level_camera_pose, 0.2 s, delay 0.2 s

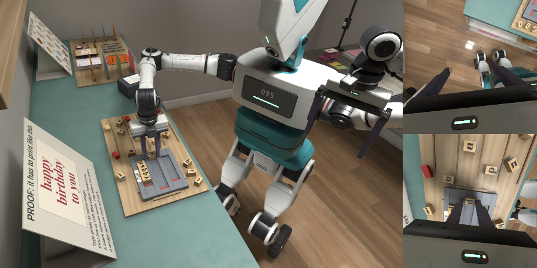R -159 736 762, 0 100 0, 92 0 40, 38. L 366 444 538, 0 100 0, -77 0 64, 128. Base. Camera 779, 3 63 77, 100 -5 0
R460684441500600500592500540038 L592611385500600500423500564128 B500500500

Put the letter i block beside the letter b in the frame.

R460682441500600500592500540038
